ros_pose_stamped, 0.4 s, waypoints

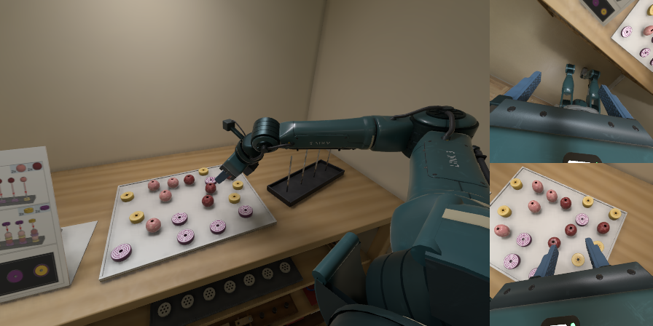R 513 -344 120, 65 9 -75, 32 -93 16, 53. L 376 181 323, 0 0 -100, 0 -100 0, 110. Base. Head -41 31. Camera 97 -59 454, 65 -56 -51, -66 -76 0
right_pose: {position: {x: 0.5133, y: -0.3440, z: 0.1198}, orientation: {x: 0.919, y: 0.181, z: 0.350, w: 0.018}}
right_gripper: {position: 0.0525}
left_pose: {position: {x: 0.3756, y: 0.1809, z: 0.3233}, orientation: {x: 1.000, y: 0.001, z: 0.000, w: 0.000}}
left_gripper: {position: 0.1100}
base: {forward: 0.0000, left: 0.0000, turn_left: 0.000}
head: {pan: -0.715, tilt: 0.540}

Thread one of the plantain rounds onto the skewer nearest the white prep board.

right_pose: {position: {x: 0.5017, y: -0.3641, z: 0.0862}, orientation: {x: 0.923, y: 0.052, z: 0.381, w: -0.022}}
left_pose: {position: {x: 0.3754, y: 0.1807, z: 0.3235}, orientation: {x: 1.000, y: 0.001, z: 0.000, w: 0.000}}
head: {pan: -0.714, tilt: 0.540}
